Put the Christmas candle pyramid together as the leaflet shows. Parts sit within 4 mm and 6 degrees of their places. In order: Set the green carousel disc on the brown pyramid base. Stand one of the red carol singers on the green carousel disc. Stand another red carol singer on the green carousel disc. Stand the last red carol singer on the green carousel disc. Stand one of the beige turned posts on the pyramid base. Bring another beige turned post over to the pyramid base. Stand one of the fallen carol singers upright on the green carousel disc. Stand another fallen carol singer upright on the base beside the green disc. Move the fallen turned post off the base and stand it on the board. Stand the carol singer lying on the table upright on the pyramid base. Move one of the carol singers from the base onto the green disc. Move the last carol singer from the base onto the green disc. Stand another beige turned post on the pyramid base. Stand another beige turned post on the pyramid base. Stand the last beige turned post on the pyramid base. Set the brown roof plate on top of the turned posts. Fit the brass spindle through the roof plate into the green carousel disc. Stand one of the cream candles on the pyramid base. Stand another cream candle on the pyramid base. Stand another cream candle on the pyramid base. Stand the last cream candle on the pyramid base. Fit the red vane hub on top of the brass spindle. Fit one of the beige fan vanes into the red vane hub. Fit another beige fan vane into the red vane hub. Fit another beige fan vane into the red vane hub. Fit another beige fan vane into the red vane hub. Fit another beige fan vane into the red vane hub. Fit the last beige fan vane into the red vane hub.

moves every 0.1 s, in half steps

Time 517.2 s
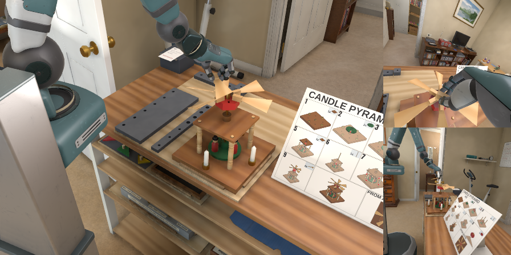C539 R520634468501595531600496507007t515537624i524558626m507559625e449511427

R555550456499514499500
R529548475
R511532488
R501516496t502512497i498494498m499495498
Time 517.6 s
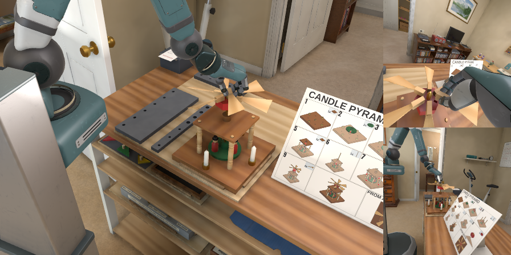C539 R527643462503595530600496501007t515537624i524558626m507559625e460516428

hold
R501502499t502512496
Rm500495498
hold
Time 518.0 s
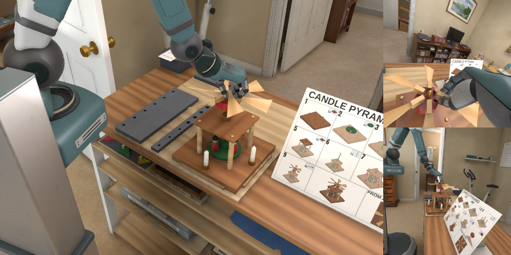C539 R527644462504595530600496501007t515536625i524558626m506559625e460517429

hold
hold
R501506501500500503500
R500512503
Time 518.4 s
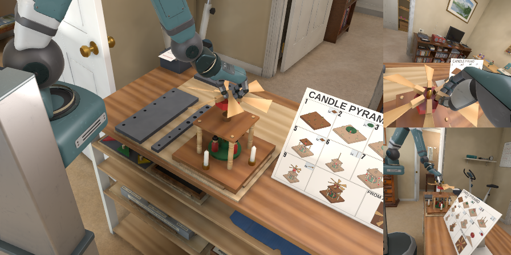C539 R527645462503595530600497501007t515536625i524558626m506559625e461517429

R500514503500500503500
R500512500
R501508499
hold
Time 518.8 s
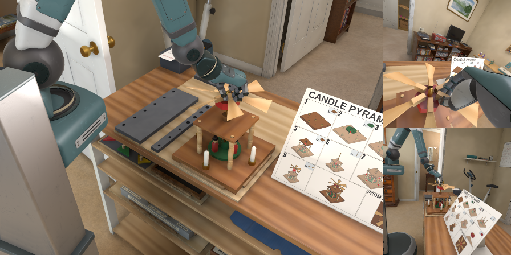C539 R527647462502596530600497501007t515536625i524558626m506559625e463518430

R500502500
hold
hold
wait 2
R500508500
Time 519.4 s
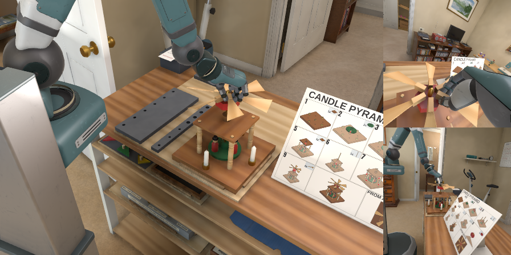C539 R527647462502596530600497501007t515536625i524558626m506559625e463518430

R500514497
R500512497
R501506499
R500502500
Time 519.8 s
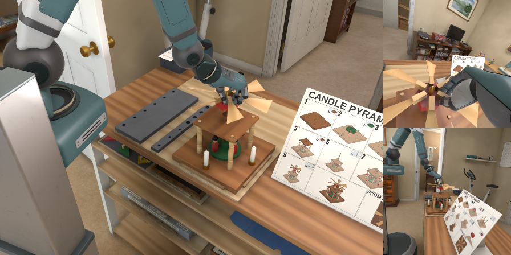C539 R527649462502596529600497501007t515536625i524558626m506559625e465520430

R500502500500500500500
hold
hold
hold
hold
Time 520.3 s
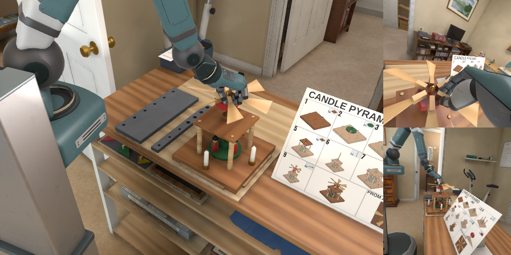C539 R527649462502596529600497501007t515536625i524558626m506559625e465520430

R494498497511512500500t501509497m500496498
R491498495524526498500t501507498i499495498m500497499
R488500492532532498500t501506498i499496498m500498499
R490502493531530496500t501505499i500497499
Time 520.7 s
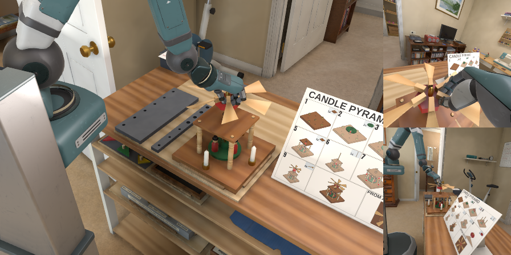C539 R526649461508590542599497486008t514535625i523558625m507559625e466520430

R493502496521518498500i500498499
hold
R500500500497498500500
R501500501494494500500m500499500
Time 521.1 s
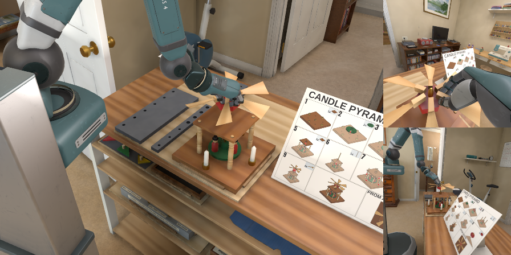C539 R525649461513587548598498478009t515535625i524558625m507559625e467521430

R503500500494496500500
R501500501t501505499
R500500500499498501500
hold
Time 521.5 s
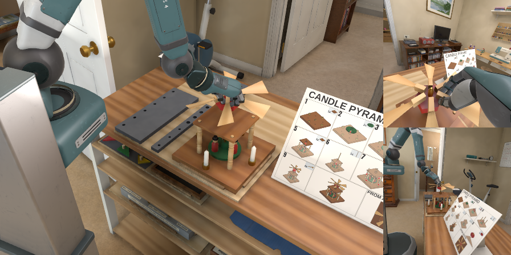C539 R525649461511588546598498480009t515535625i524558625m507560626e467521430

hold
R500500500500500500500
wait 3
R501500499
R501500496
Ri500498500
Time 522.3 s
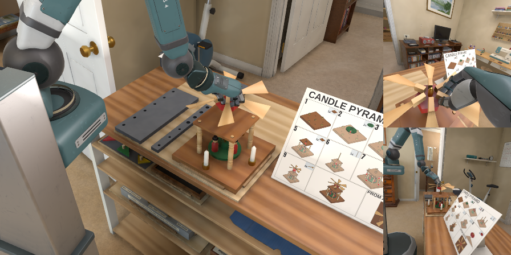C539 R526649461511588546598498480009t515535625i524558625m507560626e467521430

hold
hold
hold
hold
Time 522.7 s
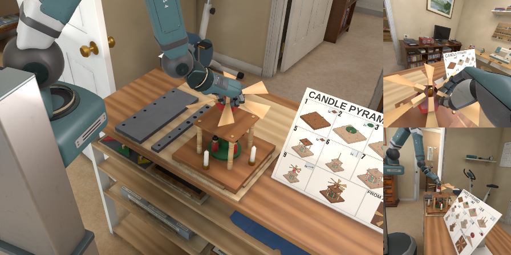C539 R526649461511588546598498480009t515535625i524559626m507560626e467521430

hold
R499500499503502500500
R497500497507506498500
R497500497510508498500
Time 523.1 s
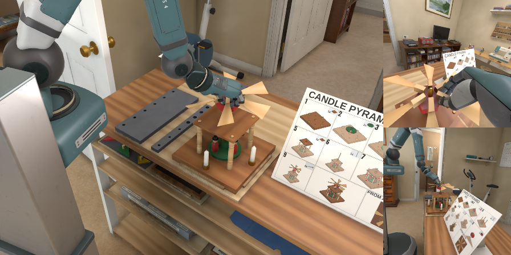C539 R525649460512587548598498478009t515535625i524559626m507560626e467521430

R496502499510508498500
hold
hold
R503498500497498500500
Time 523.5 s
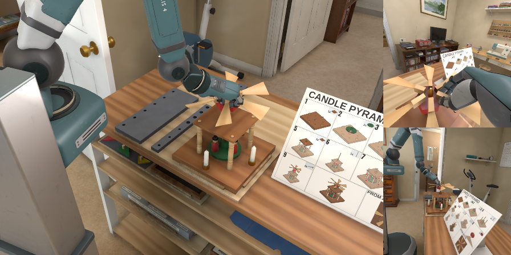C539 R525649460515585551597498475009t515535625i524559626m507560626e468522430

R503498500494496500500
R503498500494496500500
R500500500496496502500
hold
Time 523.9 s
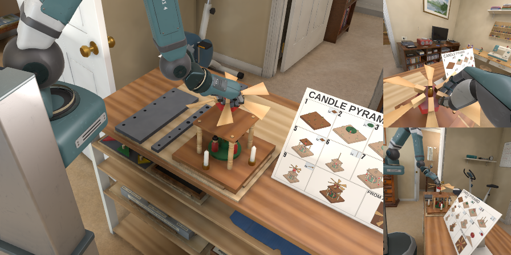C539 R525649460513587548597498478009t515535625i524559626m507560626e467521430

hold
hold
hold
hold
Rt501502499i500499499m500499499
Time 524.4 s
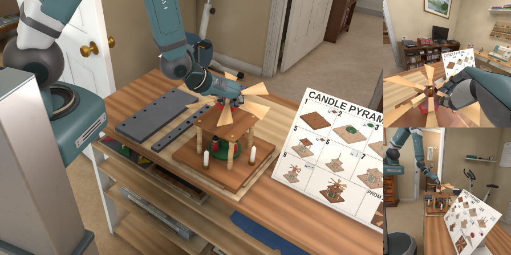C539 R525649460513587548597498478009t515535625i524559626m507560626e467521430

Rt501500500i500499500m500499500
Rt500498500i500502500m500502500
Rt500496500i500505500m500505500
Rt500494500i500506500m500506500
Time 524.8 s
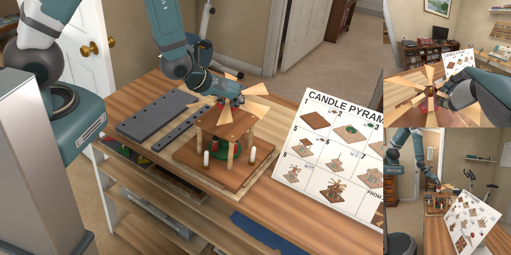C539 R525649460513587548597498478015t515532625i524562626m507563625e467521430

Rt500496500i500504500m500502500
Ri499501500
Rt500500499
R500498500
R500496500i500499500
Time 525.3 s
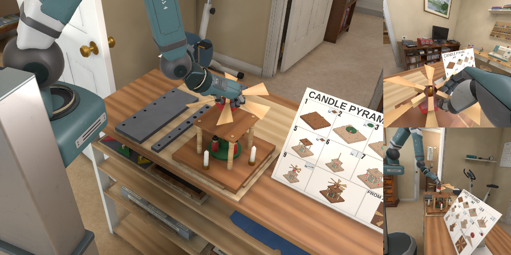C539 R525649460513587548597498478019t515530624i524564626m507564626e467521430

R500494500t500501500
hold
hold
hold
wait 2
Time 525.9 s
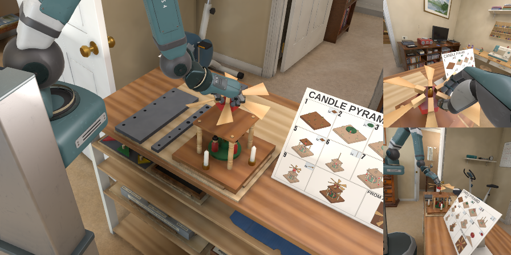C539 R525648460513587548597498478018t515531624i524563626m507564625e466520430

R500478500
R500456500
R500444500
R499450499
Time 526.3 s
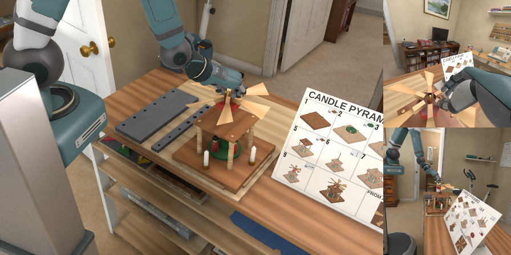C539 R525640460513587548597498478018t515531624i524563626m507564625e460516427

R500468500
R501486501
hold
hold
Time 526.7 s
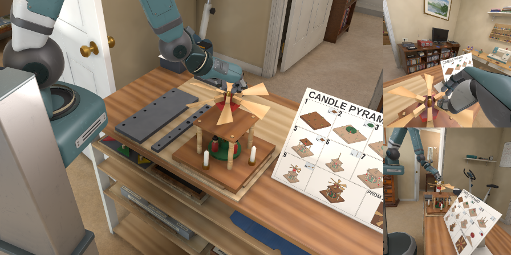C539 R525637460513587548598498478018t515531624i524563626m507564625e455514426

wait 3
R492498512499494499500t500488500i500511500m500511500
R481494529496488499500t500476500i500518500m499521500
R469486553493478499500t500471500i500527500m499527500
R457482572490470499500i500522500m500521500
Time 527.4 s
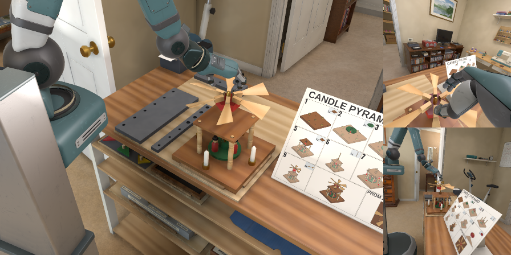C539 R522636466509588546599497486056t515511625i524581626m506582626e453513427

R447486582487464499500i500514499
R444490585489462498500i500505499
R442496585489462498500t500498500
R436504583489462498500
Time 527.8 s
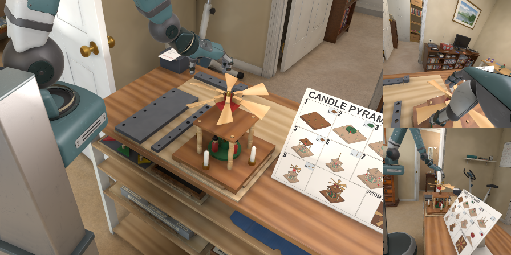C539 R511634482500592539599495512079t515500625i524594625m507594626e447511431

R432512581490462496500
R429522576490462496500
R428534567487462496500
R428548553486464498500
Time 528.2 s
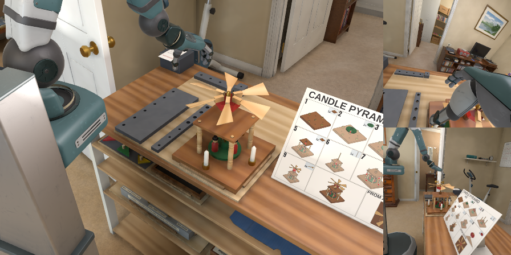C539 R497638496494595530592494539080t515499625i524594625m507594626e446513438

R432568529483468498500
R437582506483472498500
R449584487484478499500
R460576479486484500500
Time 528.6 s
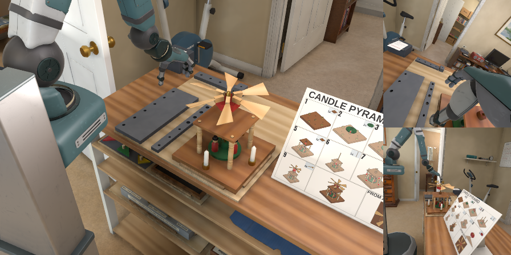C539 R485653497490598517582498557080t515499625i524594625m507594626e451519449

R471554481490490502500
R484532488494494500500
R493514493
R497506497
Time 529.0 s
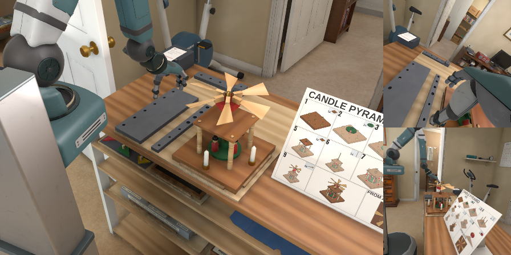C539 R481662494489599512579501561080t515499625i524594625m507594626e454523454

hold
hold
R500500500
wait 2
R500498503496492496500
R502498504493484490500
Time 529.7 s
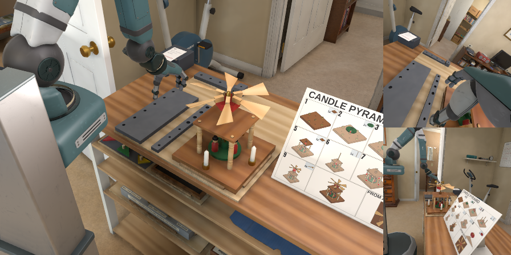C539 R481662494490599511578501563080t515499625i524594625m507594626e454524454

R502498507490476488500
R502498507487472485500
R502498507485468483500
R502498507487468482500
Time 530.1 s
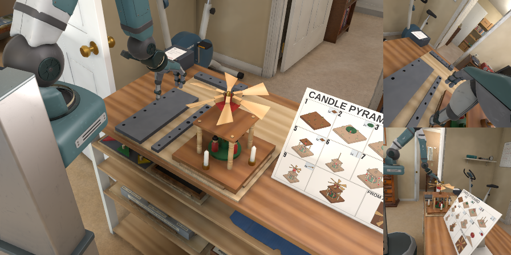C539 R482661495499600501565500576080t515499625i524594625m507594626e453523454

R500496508488470483500
R500496508487470485500
R502498507487470485500
R502498507487470485500
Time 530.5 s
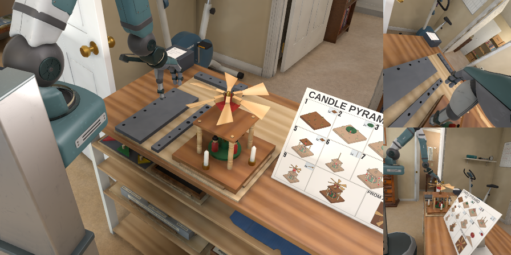C539 R483661496511599493546501589080t515499625i524594625m507594626e452523454

R500500506490476488500
R499500504493484490500
R500500503497490494500
hold
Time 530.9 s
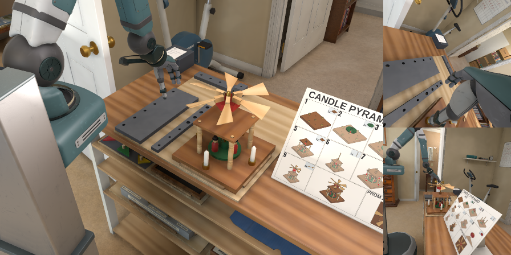C539 R483661497520597490534503594080t515499625i524594625m507594626e452523455

hold
R500500500500500500500
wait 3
Rt505503501i500503500m500501500
Rt532522499i500512497m500510500
Rt554548487i502532486m499531495
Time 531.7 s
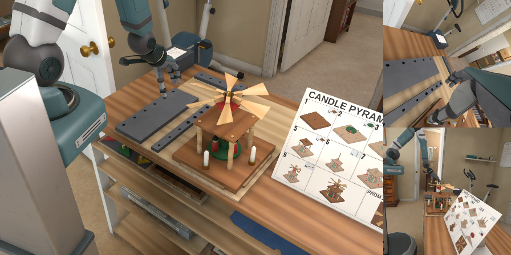C539 R483661497520597490534503594079t524504626i524598625m507596626e452523455

Rt551572467i503542476m498543488
Rt518580454i502532480m498545478
Rt488563460m498525485
Rt483534477i500506494m499512490
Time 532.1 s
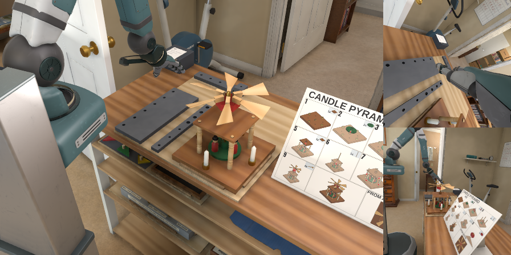C539 R483661497520597490534503594038t571590583i527639602m505647608e452523455

Rt492509494i499499501m500502498
Rt498494505i493478517m499480513
Rt493479513i490445528m499432517
Rt481466512i493421521m501402485
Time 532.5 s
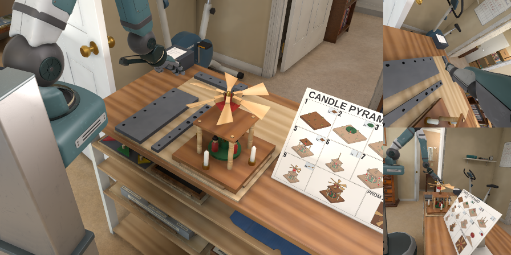C539 R483661497520597490534503594013t559593583i520619618m503624621e452523455

Rt469457502i498429507m503420458
Rt470464493i500458497m503461456
Rt480477493i500483496
Rt491490496i500494498m500498493
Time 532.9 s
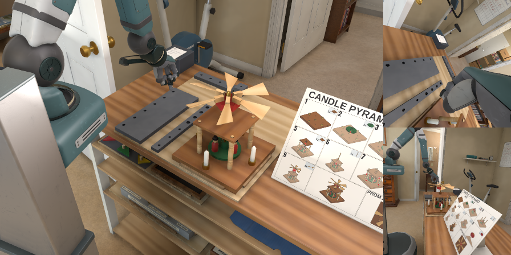C539 R483661497520597490534503594000t526549584i517551625m506544579e452523455

Rt497497498i501496499m500500495
R503492497500502500500t497497498
R510480493503508503500t498498499i500499500
R519462485507516504500t498498499
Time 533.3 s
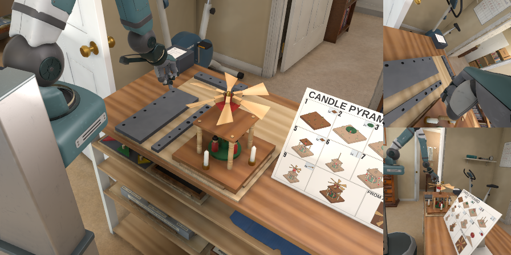C539 R484659497519598490536503593000t522545581i518548625m506544575e451522453

R529440478511526505500
R539426471514532505500
R544420468517534505500
R546428463517534505500
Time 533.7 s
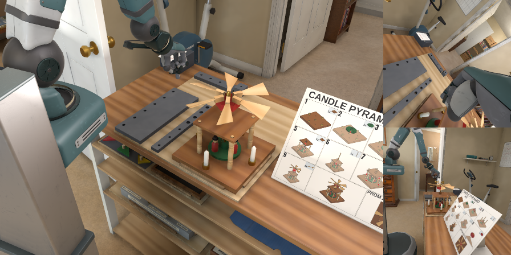C539 R490645492514599496554495584000t521544580i517547624m506544575e446514441

R547438462514534505500
R553448459514536505500
R558456456514536505500
R559466452514536505500
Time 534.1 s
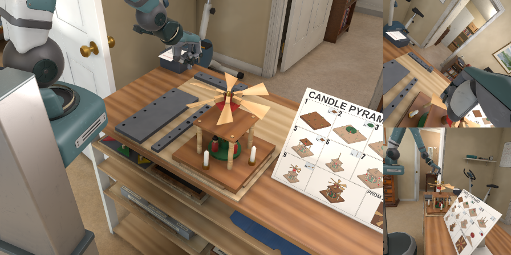C539 R500634484510599504574490567000t521544580i517547624m506544575e441509430

R562476449514536505500
R564486447513536504500
R565494446513536504500
R563506444513536504500
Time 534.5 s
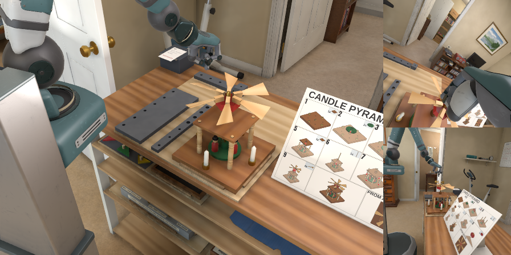C539 R513630475508599512589487545000t521544580i517547624m506544575e442509427

R562520443516536504500
R557536449514532502500
R545550458511526502500
R529548469507516501500
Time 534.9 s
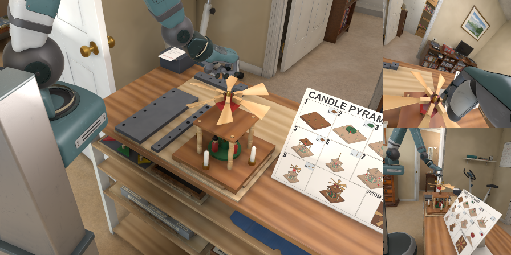C539 R523637466509598520597487522000t521544580i517547624m506544575e453513428

R514532483503508500500
R504516493
R500508497
hold
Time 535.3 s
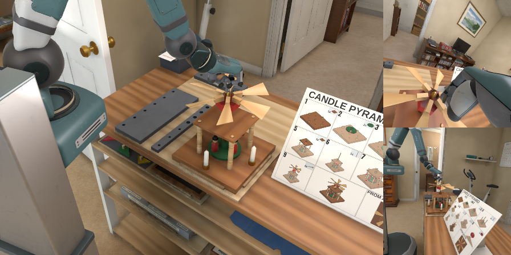C539 R525641464510597521597486518000t521544580i517547624m506544575e458515429

hold
R500500500
hold
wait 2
R503506500
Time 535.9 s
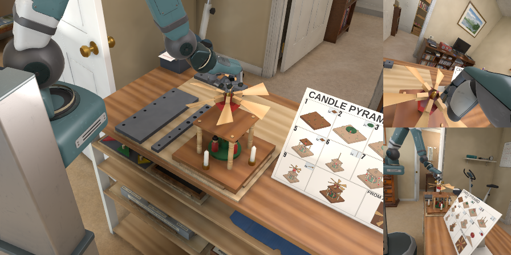C539 R525642464510597521597486518000t521544580i517547624m506544575e458515429

R503514500
R503518500
R503518500
R501512501
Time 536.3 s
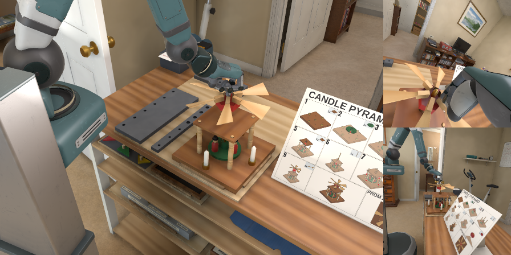C539 R526645464510597521597486518000t521544580i517547624m506544575e461517430

R500506500
R500504500
R500506500
R500506500
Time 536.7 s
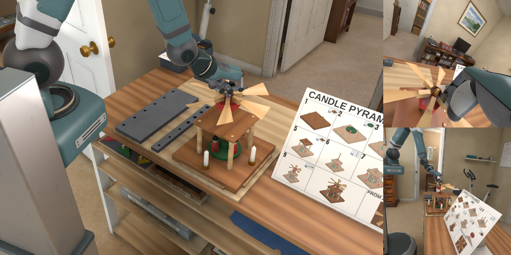C539 R526646464510597521597486518000t521544580i517547624m506544575e462518431

R500506500
hold
hold
hold
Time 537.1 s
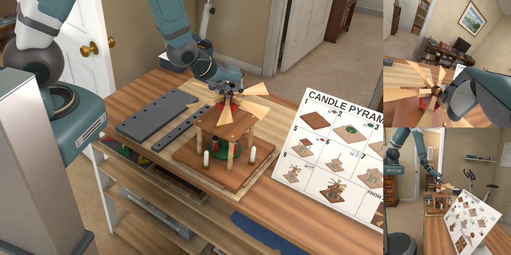C539 R526647464510597521597486518000t521544580i517547624m506544575e463519431

hold
hold
hold
Ri500501500
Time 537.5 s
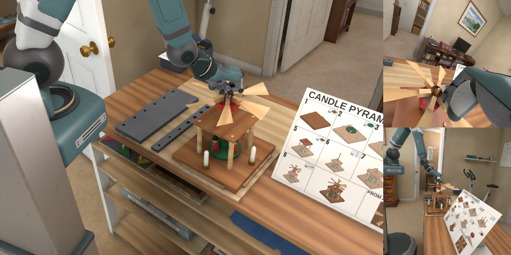C539 R526647464510597521597486518000t521544580i517547624m506544575e463519431

hold
R500498500i500501500
hold
R500496500i500502501
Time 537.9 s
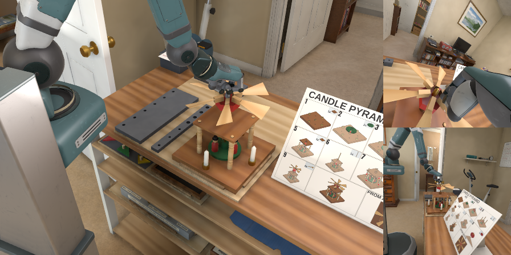C539 R526646464510597521597486518000t521544580i518545624m506544575e463518431

R500494500i500502501
R499486499
R499476499
R500470500
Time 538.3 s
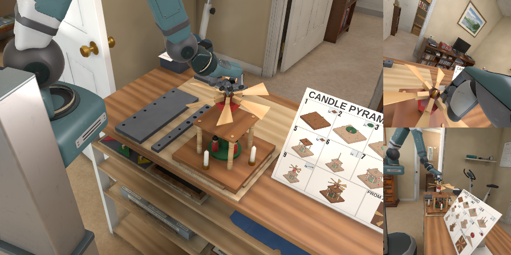C539 R526643464510597521597486518000t521544580i518547624m506544575e460517430

R500470500
R500480500
R500490500
hold
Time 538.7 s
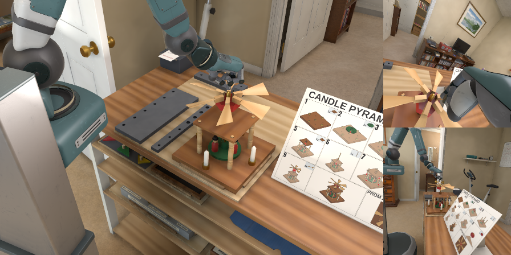C539 R526639464510597521597486518000t521544580i518547624m506544575e456514428

hold
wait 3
R489494509497494500500
R474490519494486497500
R454482534490476496500
